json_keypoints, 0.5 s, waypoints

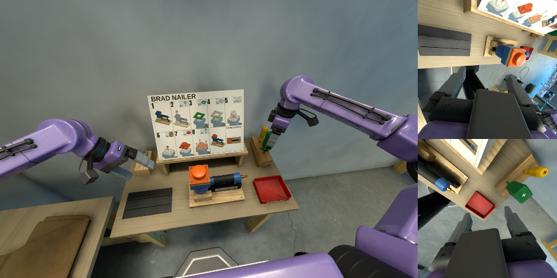R 496 -333 1054, -1 0 -100, 77 -64 -1, 75. L 410 191 1055, 0 -50 -87, 0 -87 50, 94. Base. Camera 130 -11 1470, 68 -9 -72, -14 -99 0
{"right": {"points": [497.0, -333.8, 1174.3, 459.7, -303.1, 1054.6, 532.9, -363.7, 1054.0]}, "left": {"points": [409.9, 250.1, 1159.2, 409.9, 141.1, 1083.3, 410.0, 240.1, 1026.8]}, "base": [0.0, 0.0, 0.000]}

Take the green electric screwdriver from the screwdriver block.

{"right": {"points": [586.0, -394.8, 1137.8, 539.2, -388.0, 1017.7, 633.2, -401.1, 1017.9]}, "left": {"points": [410.1, 251.0, 1159.2, 410.1, 142.0, 1083.3, 410.2, 240.9, 1026.7]}}
